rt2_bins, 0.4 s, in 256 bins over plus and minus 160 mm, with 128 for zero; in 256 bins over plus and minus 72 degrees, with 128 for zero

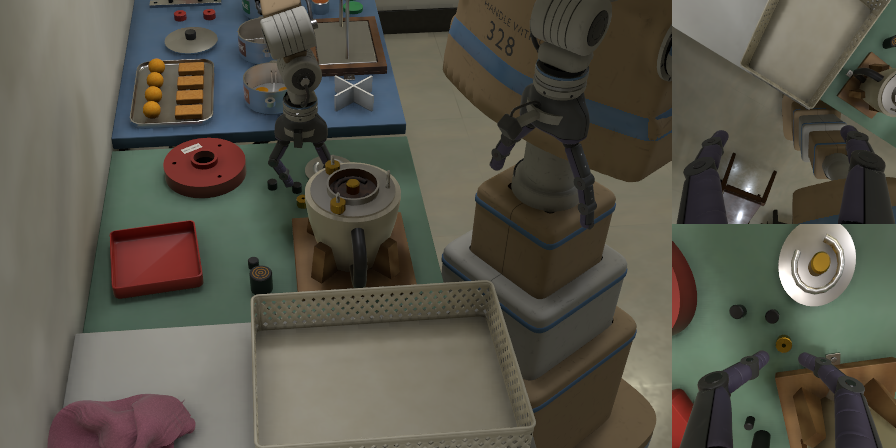R 310 -313 58, 0 0 -100, -71 71 0, 33, tips 0 -25 146, 0 24 147. L 332 222 381, 0 0 -100, 0 -100 0, 126, tips 0 75 146, 0 -74 147. Base. Camera 1102 774 1103, -47 -59 -65, -78 63 0

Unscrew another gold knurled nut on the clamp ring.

0 130 141 193 128 128 70 185 128 128 128 128 128 128 128 128 128 128 128 128 0 128 128 128 128 128 128 128 128 128
